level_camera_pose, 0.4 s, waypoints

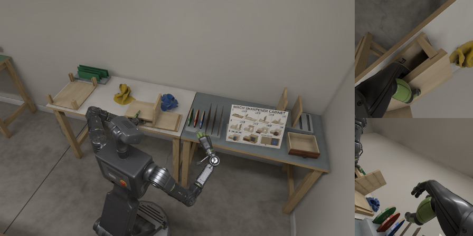R 174 1331 1126, -17 32 93, -40 -89 23, 50, tips 15 14 124, 23 80 125, 6 79 125, -10 40 66, -21 39 60. L -303 1442 1463, 22 -10 97, 2 -99 -11, 12, tips 15 -29 124, 22 -56 126, 5 -56 125, -13 -55 121, -28 -53 109. Base. Camera 1528, 1 71 70, 100 -1 0
R544833532483532593460411523050t500500500i500500500m500500500r500500500l500500500 L424861616522490597502401489012t500500500i500500500m500500500r500500500l500500500 B500500500

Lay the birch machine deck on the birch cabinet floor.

R544833532483532593460411523051m501500500 L423861616523490597503401489000t502463484i497523488m500509496r501503498l501502500
